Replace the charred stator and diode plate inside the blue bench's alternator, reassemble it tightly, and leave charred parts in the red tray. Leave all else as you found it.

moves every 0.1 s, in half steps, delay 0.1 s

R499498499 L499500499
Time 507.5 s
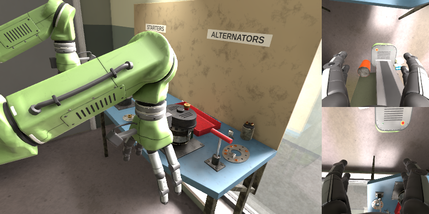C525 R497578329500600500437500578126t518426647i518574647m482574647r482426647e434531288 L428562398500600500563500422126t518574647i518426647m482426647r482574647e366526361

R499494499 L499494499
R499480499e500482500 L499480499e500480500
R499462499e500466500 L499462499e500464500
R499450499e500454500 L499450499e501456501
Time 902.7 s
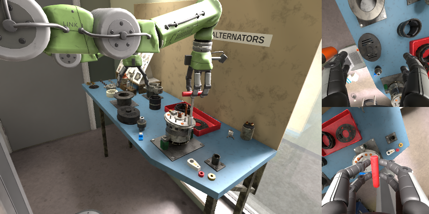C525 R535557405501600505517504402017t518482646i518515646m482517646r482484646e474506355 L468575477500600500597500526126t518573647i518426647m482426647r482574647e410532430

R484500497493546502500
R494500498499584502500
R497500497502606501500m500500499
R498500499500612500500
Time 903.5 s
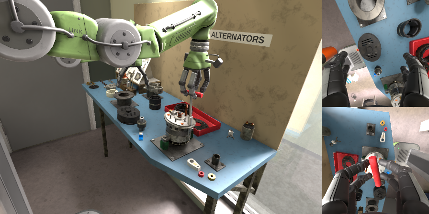C525 R533558404500600500419500441018t518481646i518515646m482519646r482484645e474512356 L468575477500600500597500526126t518573647i518426647m482426647r482574647e410532430

R497498500502612501500t500503499
R498498499502610501500m500496499
R498498499500610500500
R497498497500612500500
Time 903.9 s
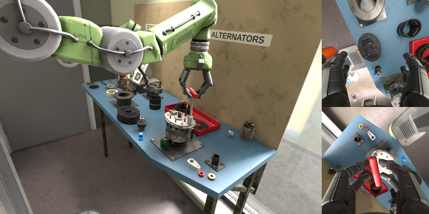C525 R533558404500600500401500516018t518482645i518515646m482519646r482484645e475516357 L468575477500600500597500526126t518573647i518426647m482426647r482574647e410532430

R498498499500612500500m500496499e505506504
R498498499500610500500m500496499e503498503
R498498499500610500500t500503500e502498501
R497498497500608500500m500495499e503500503
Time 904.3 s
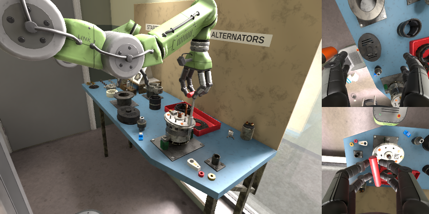C525 R533558404500600500442500582018t518482645i518515646m482518646r482484645e476518357 L468575477500600500597500526126t518573647i518426647m482426647r482574647e410532430

R498498499500588500500t500504499
R498498499500562500500e503500503
R498498499500534500500
Rm500495498
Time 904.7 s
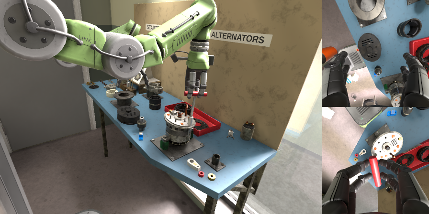C525 R533558404500600500502500600017t518482646i518515646m482518646r482484645e476518357 L468575477500600500597500526126t518573647i518426647m482426647r482574647e410532430

hold
hold
hold
Rt500503498
hold
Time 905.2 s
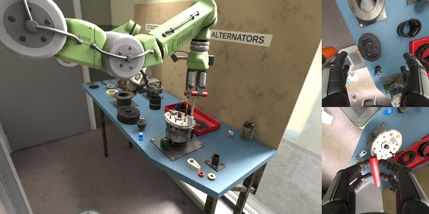C525 R533558404500600499507501600017t518482646i518515646m482517646r482484645e476518357 L468575477500600500597500526126t518573647i518426647m482426647r482574647e410532430

hold
R498496499501532498500e500494500
R498496499501562498500
R498496499500576500500e502498501
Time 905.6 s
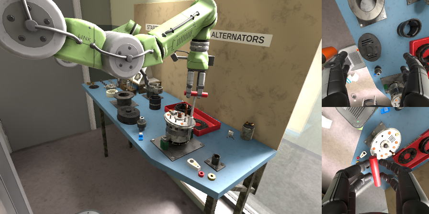C525 R533558404500600500521500598018t518481645i518515646m482518646r482484645e476518357 L468575477500600500597500526126t518573647i518426647m482426647r482574647e410532430

R500496497502572501500t500505499
R500498497500548500500t501506498
R500498497500520500500t501507498
Rt501508497m500493497
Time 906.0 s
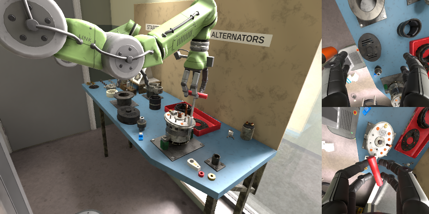C525 R533558404500600500558500581020t518480646i518515646m482519646r482484645e476518357 L468575477500600500597500526126t518573647i518426647m482426647r482574647e410532430

Rm500492497
R500498497500506500500t500509497
R500498497500522500500m500491497e502494501
R498496499500542500500t500509497m500491497
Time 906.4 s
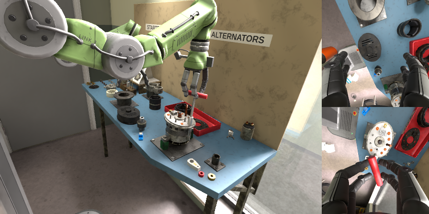C525 R533558404500600500560500580019t518481646i518515646m482519646r482484645e476518357 L468575477500600500597500526126t518573647i518426647m482426647r482574647e410532430

R498496499500552500500m500490497e502496501
R500496497500550500500t501509497m500489497
R500498497500534500500
Rt501510496m500487496
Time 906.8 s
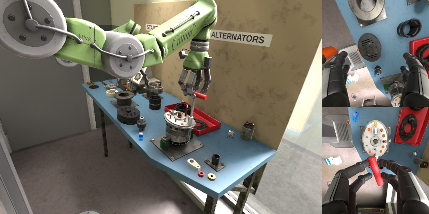C525 R533557404500600500582500557019t518480646i518515646m482521646r482484645e476518357 L468575477500600500597500526126t518573647i518426647m482426647r482574647e410532430

Rt501511496
Rt501512495m500485495
R500498497500506500500
R500498497500520500500t501513495m500484495
R500498497500534500500e500494500
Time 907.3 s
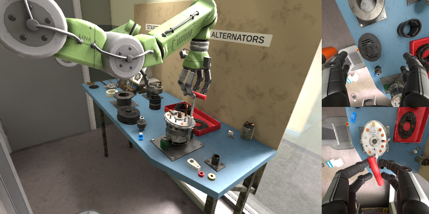C525 R533557405500600500584500554020t518480646i518515646m482521646r482484645e476518357 L468575477500600500597500526126t518573647i518426647m482426647r482574647e410532430

R501498496500542500500t501515494m500483494
R500498494500542500500t502517494m500481494
R502498494500532500500t502520493m500479493
Rt503509497i500496499m500488497r500501500
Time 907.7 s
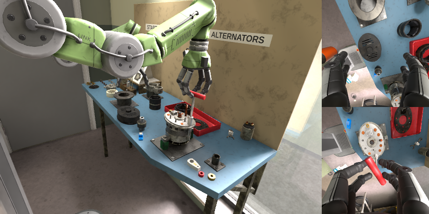C525 R532557405500600500594500535024t516475647i518515646m482524647r482484645e476518357 L468575478500600500597500526126t518573647i518426647m482426647r482574647e410532430

Rt503511496i500490496m500485495r500507498
Rt503515495i500485494m500481493r500512496
R502500491500512500500t503517494i500486494m500479492r500513495
R501498493500522500500t503518494
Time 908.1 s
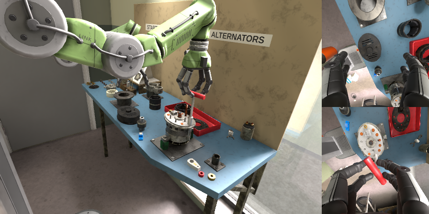C525 R532557405500600500595500531018t516473648i518507643m482524647r482489643e476518358 L468575478500600500597500526126t518573647i518426647m482426647r482574647e410532430

R501498493500530500500t503517495i500496499m499480493r500505498
R502498491500528500500t503516495i500498500m499480494r500503499
hold
Ri500500499m499480494r500501500
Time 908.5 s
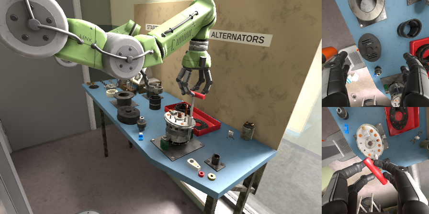C525 R532557405500600500597500523016t515472648i518503642m482526647r482492643e476519358 L468575478500600500597500526126t518573647i518426647m482426647r482574647e410532430

Ri500501500m499480494
Rt502513497m499485496r500501500
Rt501504499i500500501m500495499r500501500
R503500490500512500500t500499500m500501500r500500499
R503500490500498500500t501499500i500501500m500501500r500499500e501492498
R502500491500478500500t501499500r500499500
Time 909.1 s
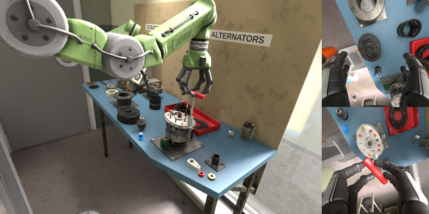C525 R532557405500600500598500522018t513470648i518504643m482527648r482491643e476519358 L468575478500600500597500526126t518573647i518426647m482426647r482574647e410532430

R500500494500448500500t501500500r500499500
R498498496500424500500
R496498499500422500500t500501500
R494500501500438500500t500502500
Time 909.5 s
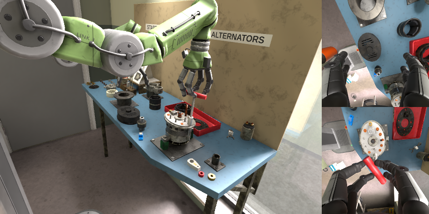C525 R533557404500600500584500554020t514469648i518505643m482528648r482489643e476516357 L468575477500600500597500526126t518573647i518426647m482426647r482574647e410532430

R489500507500464500500t500504500m500498500
R484500510
R486500507500498500500i500497499m500498500r500503499
Ri500496498r500503499
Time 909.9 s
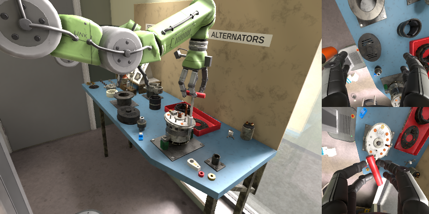C525 R531557406500600500565500576019t514473648i518508644m482526647r482487644e475515357 L468575477500600500597500526126t518573647i518426647m482426647r482574647e410532430

Ri500495498r500504499
hold
Rt504507499i500504503m500495499r500495503
Rt504509499i500506503m500493499r500494503
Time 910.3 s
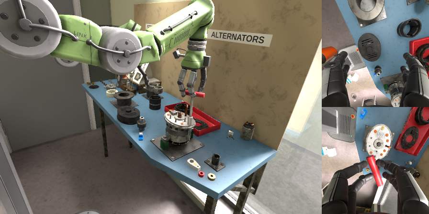C525 R531557406500600500565500576019t514474648i518508644m482525647r482488644e474515357 L468575477500600500597500526126t518573647i518426647m482426647r482574647e410532430

Rt504509499r500494503
Rt501502499m500494500
Rm500495500
Rm500495500
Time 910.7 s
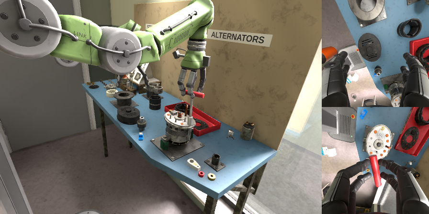C525 R530557406500600500565500576018t518481647i518514647m482519647r482482647e474515357 L468575477500600500597500526126t518573647i518426647m482426647r482574647e410532430

Rm500494500
Rm500494500
Rm500494500
Rt500512496i500483493m500483492r500518493
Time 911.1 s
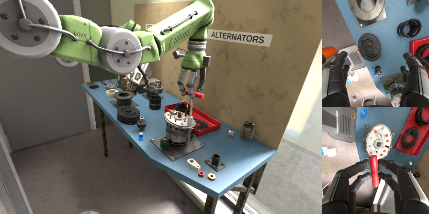C525 R531557406500600500565500576018t518480647i518514647m482513647r482482647e474515357 L468575477500600500597500526126t518573647i518426647m482426647r482574647e410532430

Rt500525489i500467481m500468480r500535482
R498498499t500533482i500458470m500458468r500545470
R498494499i500460471r500543471
R498486499t500530483
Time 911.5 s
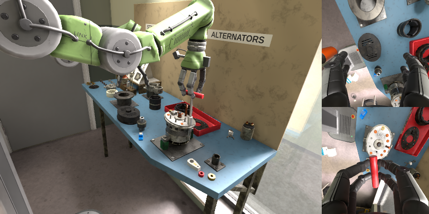C525 R531558406500600500565500576011t518483646i518510645m482511646r482485646e474515357 L468575477500600500597500526126t518573647i518426647m482426647r482574647e410532430

R498476499m500460470
R498472499r500541472
R498472499
R498470499
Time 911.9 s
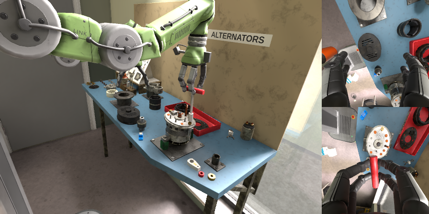C525 R531554406500600500565500576011t518484645i518510645m482511646r482485645e475513357 L468575477500600500597500526126t518573647i518426647m482426647r482574647e410532430

R498468499e502472501
R500470497e502468501
R504474493500502500500e504474501
R521494481500506500500e514494499
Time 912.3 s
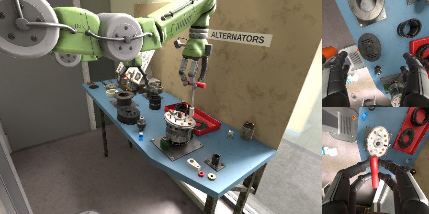C525 R531548406500600500565500576011t518484645i518510645m482511646r482485645e475508357 L468575477500600500597500526126t518573647i518426647m482426647r482574647e410532430

R541520467500512500500e521510494
R556550458500516500500e526526491 Le503502503
R563568453498518499500
R561578452498518499500
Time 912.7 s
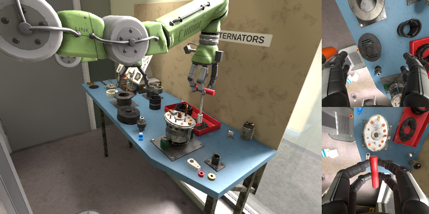C525 R540554399499600500572500570011t518484645i518510645m482511646r482485645e478510356 L468575477500600500597500526126t518573647i518426647m482426647r482574647e410532430

R559580455501518498500
R553580458501516498500
R546572463500514497500
R533556473500510497500
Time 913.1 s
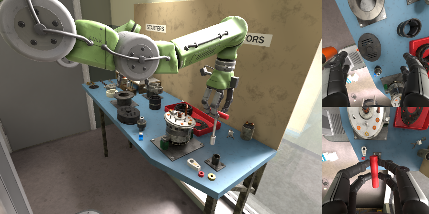C525 R552571390499600500579501561011t518484645i518510645m482511646r482485645e485517354 L468575477500600500597500526126t518573647i518426647m482426647r482574647e410532430

R518538484501506498500
R506518492501504498500
hold
R498496499500500497500
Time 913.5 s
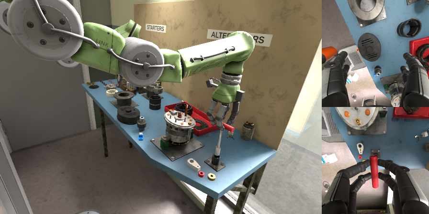C525 R556578388499600500582500557011t518484645i518510645m482511646r482485645e487520353 L468575477500600500597500526126t518573647i518426647m482426647r482574647e410532430

hold
R498498499
R500504497502500501500
R503510497503500505500
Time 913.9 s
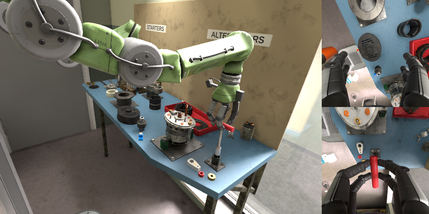C525 R556579388500600500582500557011t518484645i518510645m482511646r482485645e487520353 L468575477500600500597500526126t518573647i518426647m482426647r482574647e410532430

R503514497
R501514498
hold
R497502500
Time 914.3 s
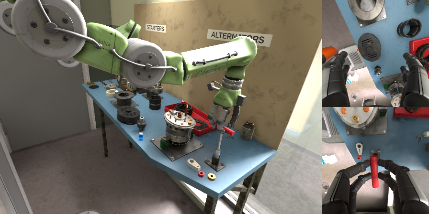C525 R557582387497600501582501557011t518484645i518510645m482511646r482485645e489521353 L468575477500600500597500526126t518573647i518426647m482426647r482574647e410532430

hold
hold
R498504499
R498514499
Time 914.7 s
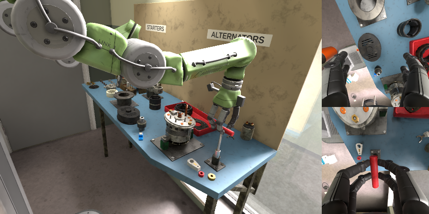C525 R557582387498600501582501557011t518484645i518510645m482511646r482485645e489521353 L468575477500600500597500526126t518573647i518426647m482426647r482574647e410532430

R497522497
R498526499
R498524499
R498518499
